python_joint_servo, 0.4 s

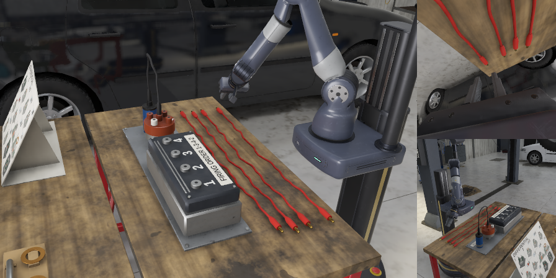R joints 45 36 112 -89 30 -42, 297 -391 108, -3 -67 -74, 98 -17 12, 25. Torso joints 508. Base. Camera 1002 1025 779, -36 -80 -49, -92 39 3
arm.servo_j([0.784, 0.630, 1.954, -1.558, 0.516, -0.729])
arm.gripper.move(0.025)
torso.move(0.508)
base.move(0.000, 0.000, 0.000)

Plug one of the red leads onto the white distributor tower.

arm.servo_j([0.813, 0.747, 1.961, -1.890, 0.540, -0.598])
